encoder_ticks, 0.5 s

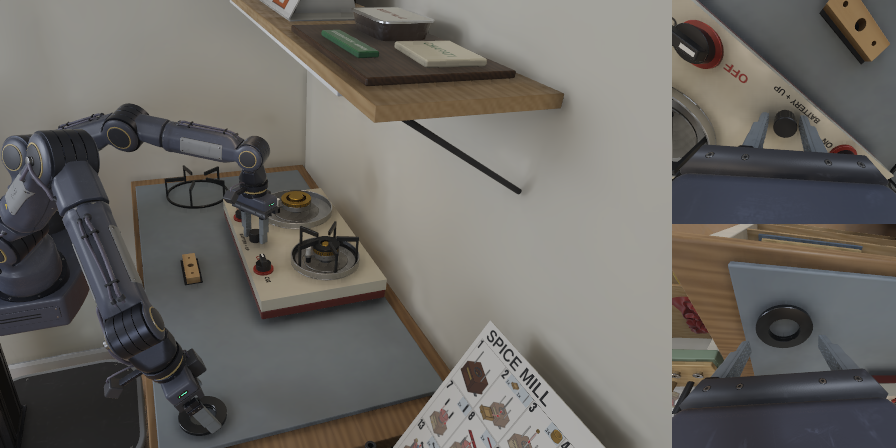R joints 36 34 -37 82 45 52 -101, 380 -620 52, 40 7 -91, -17 99 0, 98. L joints -41 81 -29 27 12 85 66, 581 -148 96, 0 0 -100, -57 82 0, 44. Torso joints 473. Base. Camera 335 -1343 827, 31 81 -50, 94 -34 4
2457,2430,1628,2983,2560,2644,902,98,1581,2970,1717,2357,2183,3014,2795,44,473,0,0,2048

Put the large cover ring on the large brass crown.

2457,2431,1628,2981,2560,2645,902,98,1582,2979,1698,2342,2206,3024,3011,24,473,0,0,2048
